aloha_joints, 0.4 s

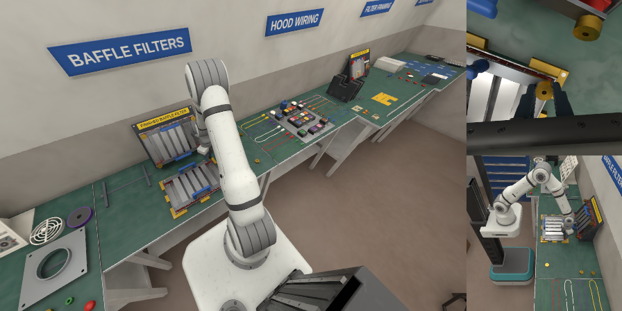R joints 11 42 111 0 27 142, 549 -98 52, 0 0 -100, 45 -90 0, 24. Torso joints 543. Base. Camera -13 107 769, 53 -36 -77, -56 -83 0
[0.198, 0.728, 1.934, 0.005, 0.478, 2.477, 0.22, 0.543, 0.000, 0.000, 0.000]

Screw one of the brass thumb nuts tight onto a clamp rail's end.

[0.198, 0.728, 1.934, 0.004, 0.478, 2.862, 0.19, 0.543, 0.000, 0.000, 0.000]
